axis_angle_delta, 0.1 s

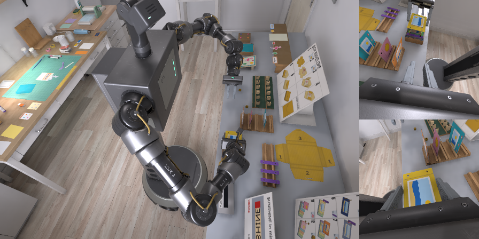R 431 -16 86, -2 77 -64, 100 2 0, 85. L 391 241 134, 2 -77 -64, -100 -2 0, 22. Base. Camera 397 -610 1018, -24 57 -79, 96 24 -12

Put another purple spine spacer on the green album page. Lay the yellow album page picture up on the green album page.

right position: 0.0 0.6 -0.2; rotation: 0.52 -0.25 -0.82 0.1; gripper: 8.0
left position: 0.0 0.0 0.0
